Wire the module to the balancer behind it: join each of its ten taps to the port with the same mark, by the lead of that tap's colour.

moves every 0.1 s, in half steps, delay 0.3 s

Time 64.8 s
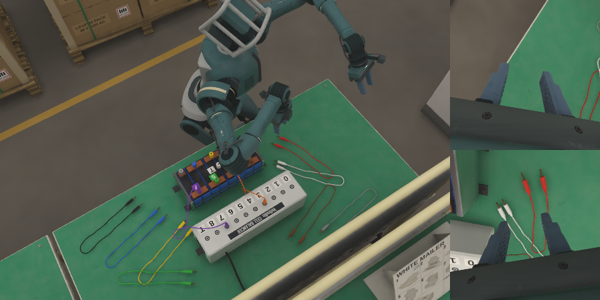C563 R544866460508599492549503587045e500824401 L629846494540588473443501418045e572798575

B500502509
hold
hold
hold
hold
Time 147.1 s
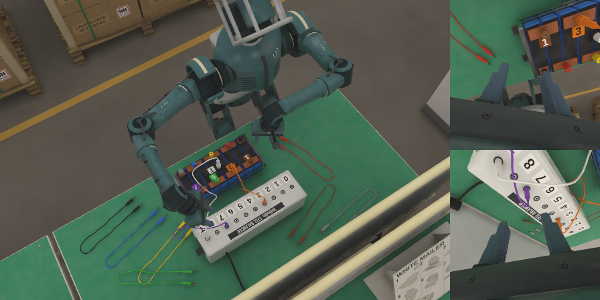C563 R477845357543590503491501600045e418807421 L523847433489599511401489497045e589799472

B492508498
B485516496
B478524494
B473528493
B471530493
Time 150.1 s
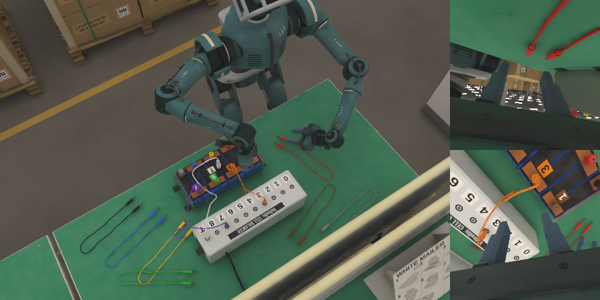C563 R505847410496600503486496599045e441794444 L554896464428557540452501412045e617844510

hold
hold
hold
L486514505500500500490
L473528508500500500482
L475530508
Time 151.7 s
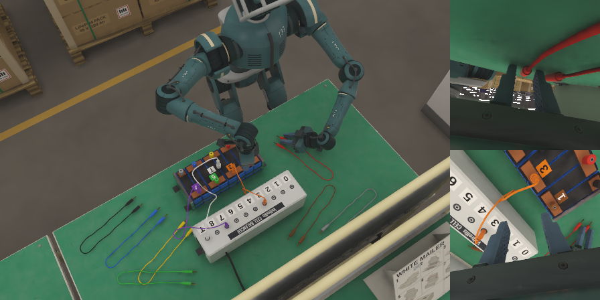C563 R505847410496600504486496599045e441794444 L548904466428557539453500412016e615848510

hold
hold
hold
R521496516504500502500 L502472502
R546494535508500507500 L505440508e529464508
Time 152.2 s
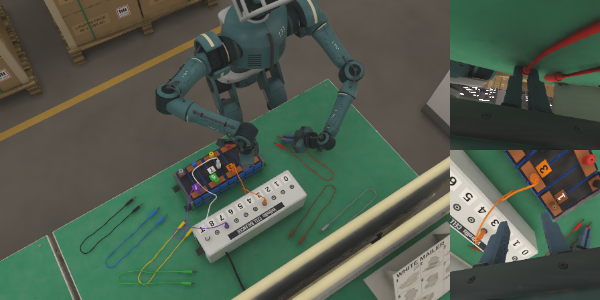C563 R505847410496600504486496599045e441794444 L548904466428557539453500412010e615848510

R570492553509500511500 L518426525498502498500e545454519
R584496564511500513500 L527432544498504498500e552456532
R589508571509502517500 L534438555498504498500
R585522570507504519500e601486491 L538448561498504496500
R577540566504504522500e609496496 L537458565496504496500
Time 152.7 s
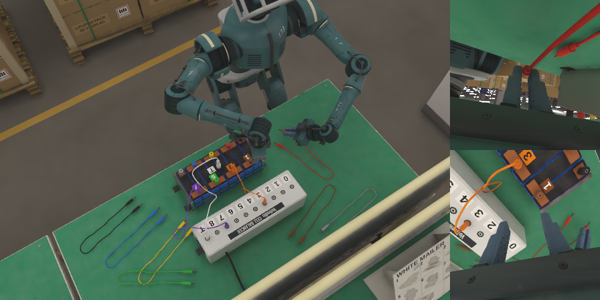C563 R519846420489599510487488598045e454790441 L551890471429559538452499412011e624840515

R572558559500506526500e612508500 L537464567496502496500
R562572555496506528500e612520504 L539468565496502496500
R551582550494506528500e608532508 L537472565496502494500
R541592545490504525500e599538513 L535474565494502494500
R535596543488500525500e599548519 L535476565494500496500
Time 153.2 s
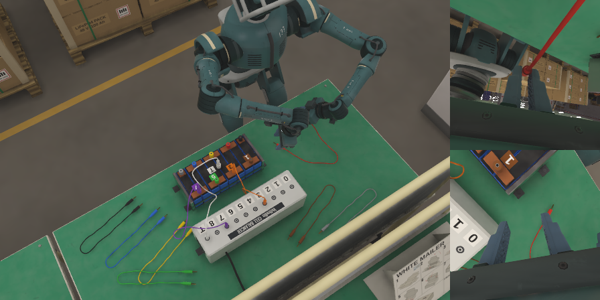C563 R539858438467593513495485599045e484790440 L562879489433564537450498413011e638831531

R531594540485498537500e616566534 L534476561494500496500
R529592538484498549500e632586556 L532478556496500496500
R523588538488498555500e627608573 L531480548496502496500
R513582537490496553500 L527482540496502498500
R500562530493496536500e554602552 L518488527498502498500
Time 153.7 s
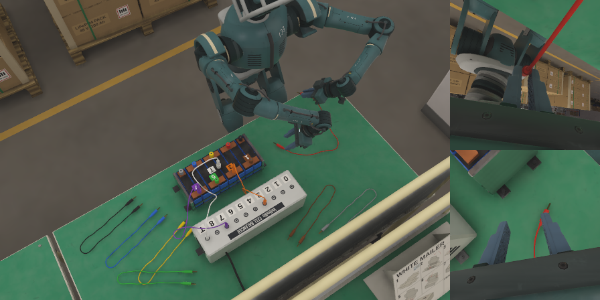C563 R549884449437578503499496600045e516807449 L571872506436569534450496414011e646825550

R490542521497498516500 L511492517
R489522507500500504500 L504496506
hold
hold
L500500500
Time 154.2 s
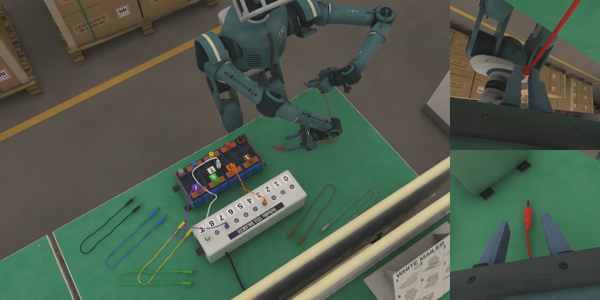C563 R549898456418557498497500600045e529828460 L576869513438571533449495414011e647823559

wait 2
R480514501500498500493
R460530501500496500485
R462532499500496500500
R478526500500496500500
R490518501
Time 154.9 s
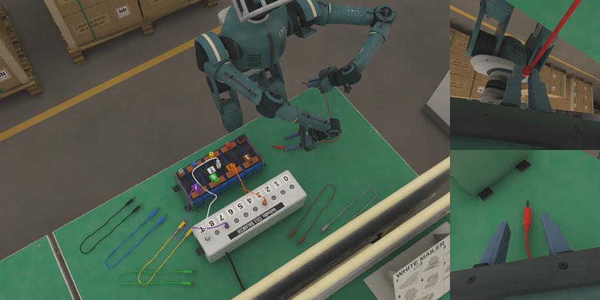C563 R546900457418557497496500600035e527828457 L576869513438571533449495414011e648823559

R498512500
hold
R500508498500500498471
hold
hold
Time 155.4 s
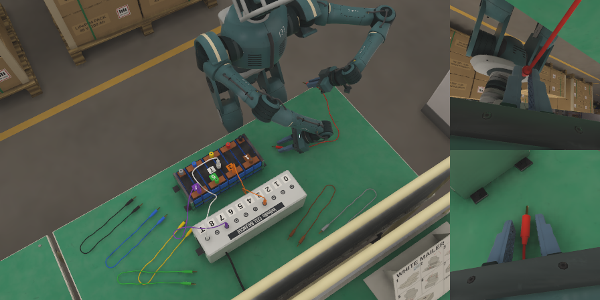C563 R542905457418557495494500600030e525830456 L576869513438571533449495414011e647823559

hold
R498508496
hold
hold
hold
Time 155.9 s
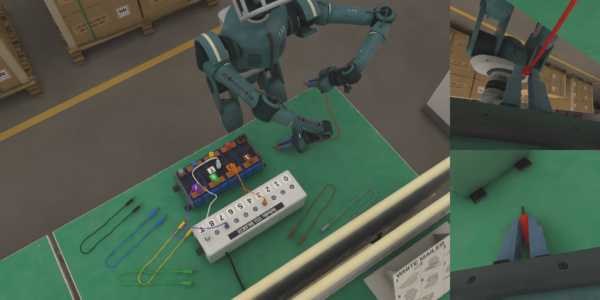C563 R542905457418557495494499600011e525830456 L576869513438571533449495414011e647823559

R500476498498498496500 L533488486491506489500
R502442500501494490500e485438479 L568474475482512477500
R509414511504488478500e472406472 L593462467476518468500
R513404519508482469500e454394469 L607456462473522462500
R516400523513476463500e444396472 L615452456469522462500
R520402530517472459500e439408478 L618452454469522462500
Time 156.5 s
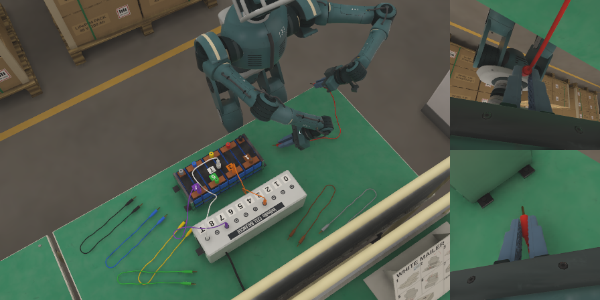C563 R543894458424564492489499599011e522818452 L588864508451582529441493419011e648819560

R522404534521470461500e439422484 L618452452469522464500
R522404534523468464500 L616450450467522464500
R526406532525466464500 L616450448465524463500
R530410530527464464500 L612452446465524463500
R530430524524468468500 L594462453470520470500e499488514
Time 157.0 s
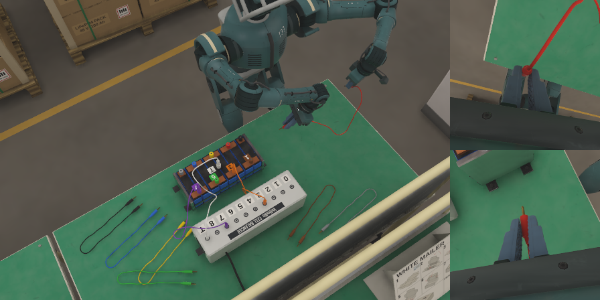C563 R548868465455589489462492592011e506794446 L620851496487599508424495435011e647811562

R527452518520474473500 L571472461477516478500e499492510
R517476509511486485500 L540486477487510487500e500496506
hold
R500500500
hold
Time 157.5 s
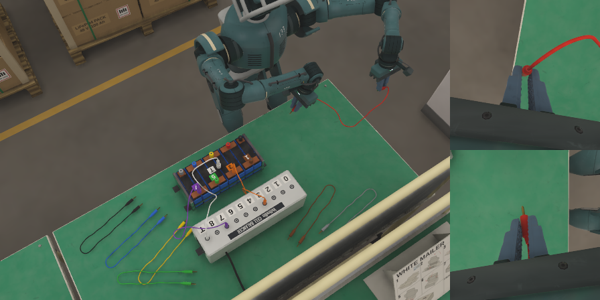C563 R555851471482598499437490577011e495790443 L641842485509598485414500449011e647808565

hold
hold
R500502500
L500502498
hold
